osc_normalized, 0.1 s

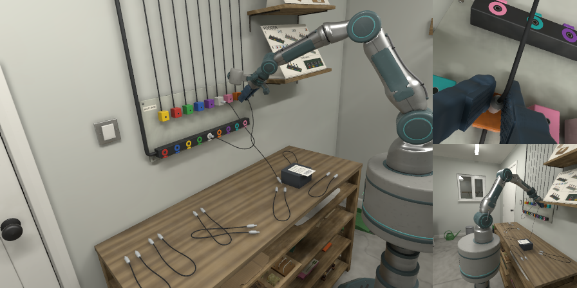R 757 117 443, 72 -3 -69, 4 100 0, 12. Base. Camera -104 1182 716, 67 -66 -35, -72 -68 -9

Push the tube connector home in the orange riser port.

[0.000, 0.000, 0.000, 0.000, 0.000, 0.000, 1.00, 0.000, 0.000, 0.000]
